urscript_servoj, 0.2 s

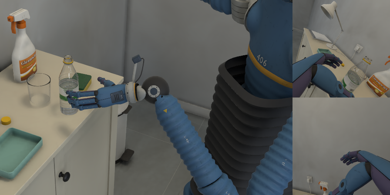R joints 84 71 -26 135 -132 90 -75, 592 -375 495, 79 36 -49, 57 -73 38, 116, tips 15 -27 139, 23 111 142, 6 111 142, -11 111 137. L joints 45 19 -36 122 10 -65 108, 749 -52 127, 43 -85 -31, -89 -45 0, 115, tips 15 24 140, 23 -106 142, 6 -107 142, -10 -107 137. Torso joints 232. Camera 1052 1089 953, -34 -74 -59, -93 36 8
servoj([1.4656, 1.2389, -0.4576, 2.3586, -2.2973, 1.5644, -1.3009]) # right
rq_move(0) # right
set_thumb([0.015, -0.027, 0.139]) # right
set_index([0.023, 0.111, 0.142]) # right
set_middle([0.006, 0.111, 0.142]) # right
set_ring([-0.011, 0.111, 0.137]) # right
servoj([0.7794, 0.3398, -0.6321, 2.1234, 0.1814, -1.1361, 1.8872]) # left
rq_move(2) # left
set_thumb([0.015, 0.024, 0.140]) # left
set_index([0.023, -0.106, 0.142]) # left
set_middle([0.006, -0.107, 0.142]) # left
set_ring([-0.010, -0.107, 0.137]) # left
set_torso([0.232])

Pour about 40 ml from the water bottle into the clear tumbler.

servoj([1.4672, 1.2380, -0.4575, 2.3580, -2.2969, 1.5652, -1.3016]) # right
servoj([0.7790, 0.3056, -0.6556, 2.0742, 0.1440, -1.1066, 1.8898]) # left
rq_move(18) # left
set_thumb([0.015, 0.020, 0.141]) # left
set_index([0.023, -0.102, 0.142]) # left
set_middle([0.006, -0.102, 0.142]) # left
set_ring([-0.010, -0.102, 0.137]) # left
